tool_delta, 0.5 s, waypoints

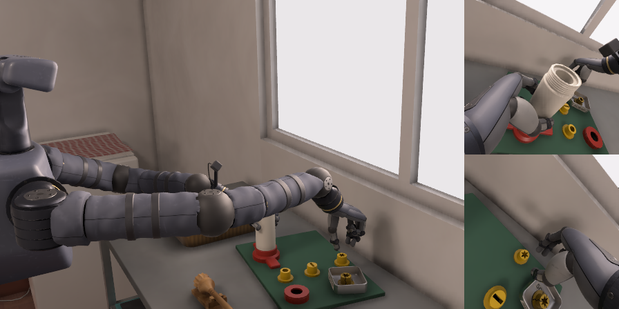R 258 638 1252, 0 100 0, 84 0 54, 31, tips 15 23 124, 23 70 126, 6 70 125, -10 41 65, -21 39 59. L 64 609 1334, 50 50 -71, -82 0 -58, 44, tips 15 -15 124, 24 -72 125, 6 -75 125, -10 -43 56, -22 -42 51. Base. Camera 725, -1 29 96, 100 5 0

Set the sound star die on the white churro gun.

R519516501500500514501t500500500i501499500m500500500l500500500 L497499501500498500486t504454483i497521493m499522493r500500500l500500500 B500500500
